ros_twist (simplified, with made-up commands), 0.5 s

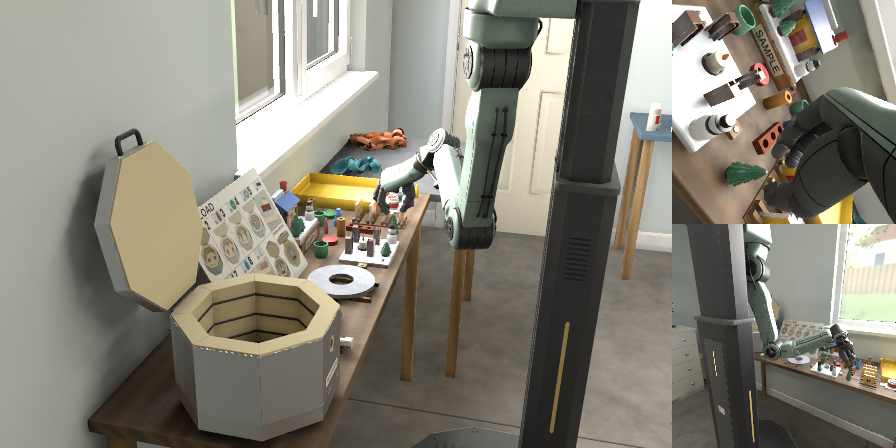R 360 -433 92, 9 -41 -91, 98 21 0, 28, tips 19 32 149, 31 79 150, 8 80 150, -13 49 80. Base. Camera -12 1526 846, 25 -89 -38, -96 -27 1

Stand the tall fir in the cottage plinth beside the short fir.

twist: {linear: {x: 0.001, y: 0.000, z: -0.039}, angular: {x: 0.00, y: 0.00, z: 0.00}}
gripper: {position: 0.028}
thumb: {thumb_x: 0.000, thumb_y: 0.000, thumb_z: 0.000}
index: {index_x: 0.000, index_y: 0.000, index_z: 0.000}
middle: {middle_x: 0.000, middle_y: 0.000, middle_z: 0.000}
ring: {ring_x: 0.000, ring_y: 0.000, ring_z: 0.000}
cmd_vel: {linear: {x: 0.000, y: 0.000}, angular: {z: 0.000}}
